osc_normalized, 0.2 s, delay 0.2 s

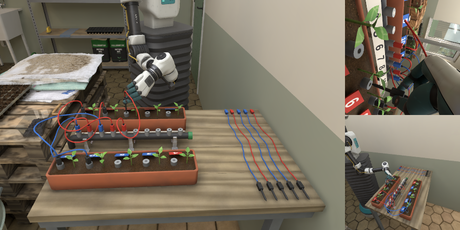R 399 -426 138, -46 -72 -52, 85 -53 -1, 0, tips 17 36 124, 16 57 126, 7 45 63, -10 43 56, -22 42 51. Base. Camera 1177 -743 586, -69 49 -53, 57 82 1

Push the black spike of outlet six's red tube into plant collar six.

[0.001, 0.003, -0.018, 0.000, 0.000, 0.000, 1.00, 0.000, 0.000, 0.000, 0.000, 0.000, 0.000, 0.000, 0.000, 0.000, 0.000, 0.000, 0.000, 0.000, 0.000, 0.000, 0.000, 0.000, 0.000]
